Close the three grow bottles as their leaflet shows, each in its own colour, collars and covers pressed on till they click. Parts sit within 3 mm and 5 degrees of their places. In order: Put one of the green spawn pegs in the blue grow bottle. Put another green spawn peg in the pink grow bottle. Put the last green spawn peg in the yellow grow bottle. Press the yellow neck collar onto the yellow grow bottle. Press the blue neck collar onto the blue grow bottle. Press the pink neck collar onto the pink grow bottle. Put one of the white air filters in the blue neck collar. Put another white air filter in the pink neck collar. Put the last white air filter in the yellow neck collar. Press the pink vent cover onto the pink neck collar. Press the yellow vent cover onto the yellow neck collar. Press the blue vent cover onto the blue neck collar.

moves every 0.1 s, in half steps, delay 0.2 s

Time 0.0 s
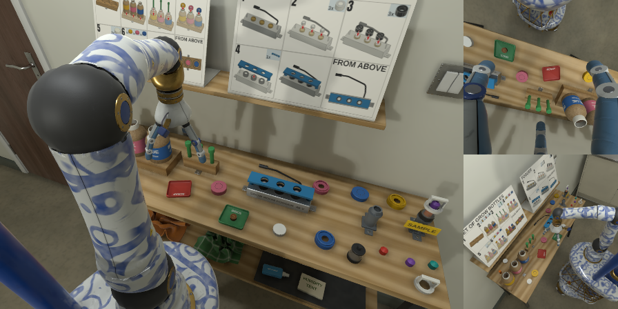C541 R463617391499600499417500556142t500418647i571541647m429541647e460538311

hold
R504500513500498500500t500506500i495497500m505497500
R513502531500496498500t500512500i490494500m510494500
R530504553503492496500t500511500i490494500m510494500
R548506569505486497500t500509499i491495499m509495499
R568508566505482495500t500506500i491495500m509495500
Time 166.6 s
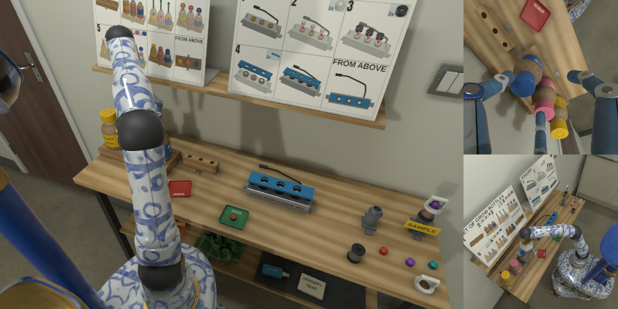C541 R425622433501600502401501485090t500448647i546527647m454526647e453582360

R480476446
R490490474
hold
hold
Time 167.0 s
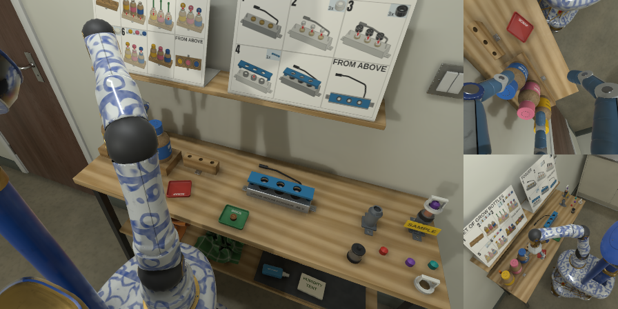C541 R419616419500600501401500485090t500447646i546527647m454526647e453578349

R500500500
hold
hold
hold
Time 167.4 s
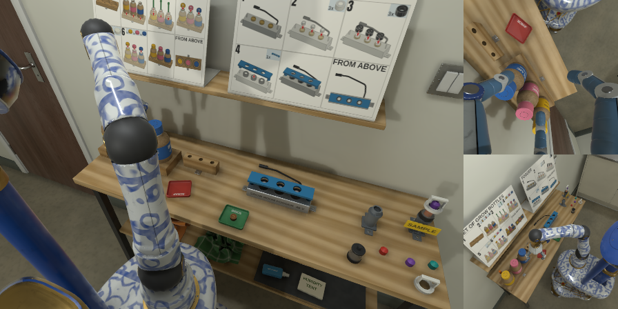C541 R419615418500600500401500485090t500447646i546527647m454526647e453578348

hold
hold
hold
hold
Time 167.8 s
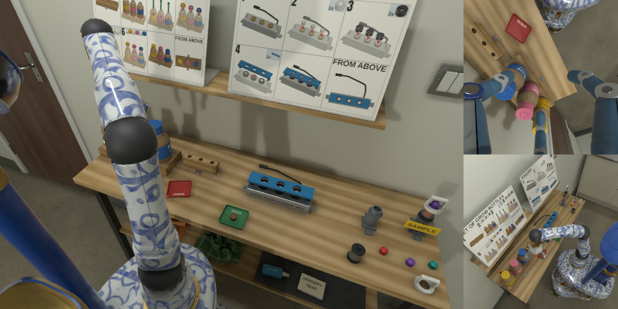C541 R419616418500600500401500485090t500447646i546527647m454526647e453578348

hold
hold
hold
hold
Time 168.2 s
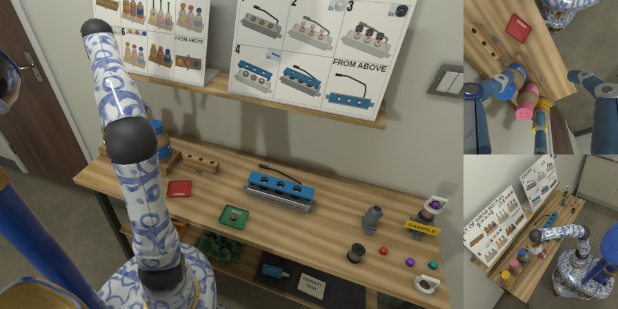C541 R419616418500600500401500485090t500447646i546527647m454526647e453578348

done
